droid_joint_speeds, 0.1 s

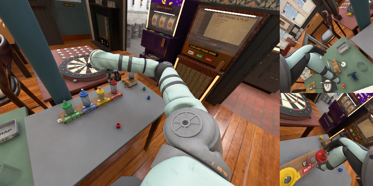R joints 66 71 -50 96 105 -138 161, 536 -407 129, -1 0 -100, 25 -97 -1, 49, tips 12 8 104, 18 70 105, 3 70 106. L joints 97 75 -61 113 109 -101 93, 516 205 284, 0 0 -100, -100 0 0, 81, tips 13 10 103, 18 -89 104, 3 -90 105. Torso joints 234. Base. Head -52 37. Camera 119 -70 515, 40 -63 -67, -78 -61 11

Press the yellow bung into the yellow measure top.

[0.45, 0.19, -0.32, -0.13, 0.22, 0.10, -0.20, 0.39, 0.000, 0.000, 0.000, 0.000, 0.000, 0.000, 0.000, 0.000, 0.000, -0.04, -0.02, -0.01, 0.00, -0.05, 0.03, 0.00, 0.00, 0.000, 0.000, 0.000, 0.000, 0.000, 0.000, 0.000, 0.000, 0.000, 0.013, 0.000, 0.000, 0.00, 0.00, 0.00]
